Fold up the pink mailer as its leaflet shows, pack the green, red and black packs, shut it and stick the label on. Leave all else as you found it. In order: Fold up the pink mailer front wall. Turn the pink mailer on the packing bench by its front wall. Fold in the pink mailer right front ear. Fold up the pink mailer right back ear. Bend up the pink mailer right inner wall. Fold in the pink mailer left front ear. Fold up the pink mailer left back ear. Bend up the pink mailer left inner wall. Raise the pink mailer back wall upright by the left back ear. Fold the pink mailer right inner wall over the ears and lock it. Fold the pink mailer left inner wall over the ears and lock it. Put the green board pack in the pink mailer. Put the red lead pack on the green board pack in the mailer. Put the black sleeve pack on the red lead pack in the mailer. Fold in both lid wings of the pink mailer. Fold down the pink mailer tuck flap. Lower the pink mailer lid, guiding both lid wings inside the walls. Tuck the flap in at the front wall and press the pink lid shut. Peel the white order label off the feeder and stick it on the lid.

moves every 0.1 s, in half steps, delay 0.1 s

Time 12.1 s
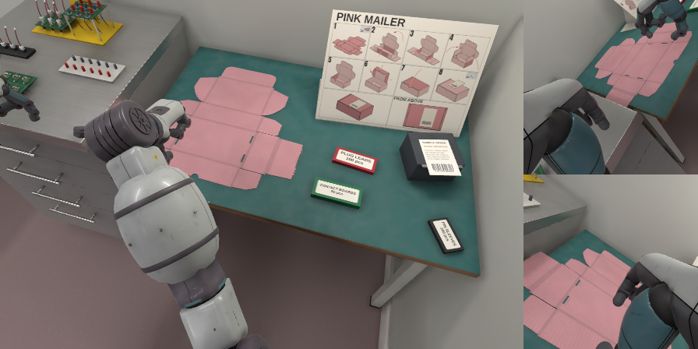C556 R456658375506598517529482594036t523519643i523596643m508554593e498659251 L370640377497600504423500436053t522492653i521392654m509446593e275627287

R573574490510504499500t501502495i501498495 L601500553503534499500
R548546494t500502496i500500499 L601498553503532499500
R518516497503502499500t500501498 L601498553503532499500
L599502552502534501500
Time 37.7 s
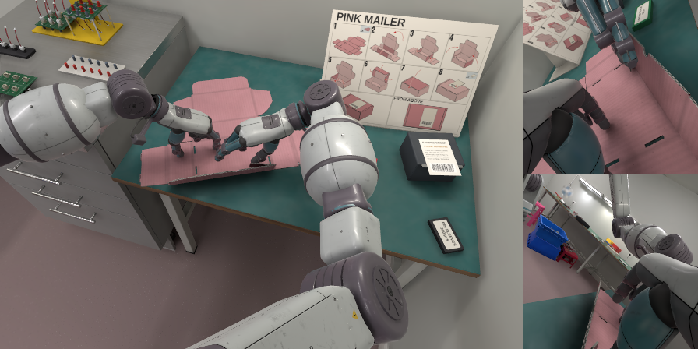C556 R487672375451587502416453474055t520507654i521610654m509554593e536625278 L458684394496599510404499474052t521492654i522392655m509446593e336629332

Rt502500500
hold
hold
Rt501500499
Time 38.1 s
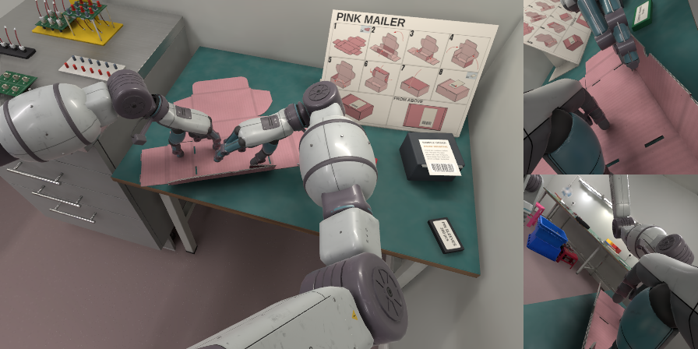C556 R487672376451587501416453474055t521507654i521610654m509554593e536625278 L458684394496599510403499474052t521492654i521392655m509446593e336629332

R502504501 Lt500502499
Rt501499499
Rt501499500
Lt500502500
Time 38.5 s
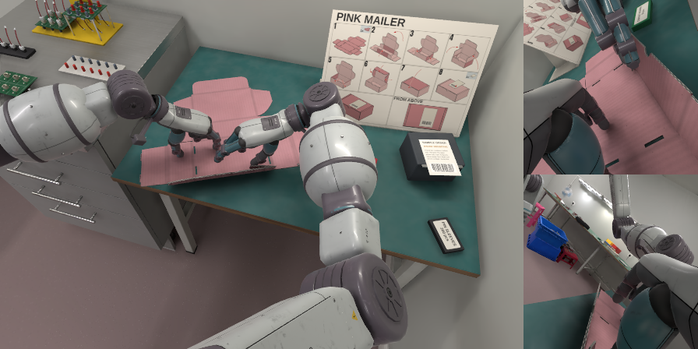C556 R487672375451587501416452474056t522506653i521610654m509554593e536626278 L458684394497599510403499474053t521492653i521392655m509446593e335629331

Rt501498500
R500502500
R497502498t501499500 L496518495i501496500 B502500499
R494502494500498500500t501499501 L492518490 B505500497
R491502492 L488518486498498503500 B508501495
R488504488500498500500 L482518483 B511501494
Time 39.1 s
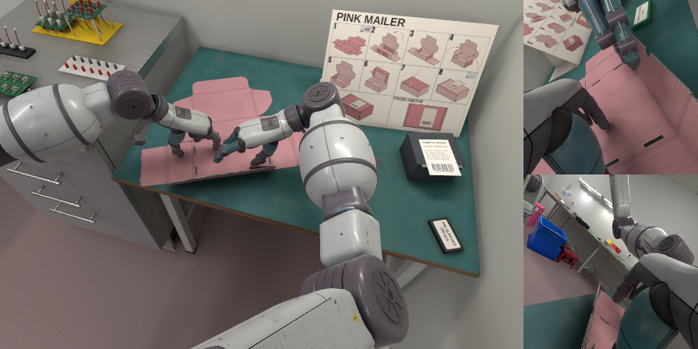C556 R487672375451587501416453474057t522505653i521610654m509554593e537626278 L458684394496599510403499474053t521492653i521392655m509446593e335629333

R484504484499498502500 L478518478498498503500 B513501493
R482504483499496502500 L479518476498496503500 B514501493
R484504484 L479518476 B514501493
R485502486500498500500t500501500 L480518479498498503500t500502500 B513500493
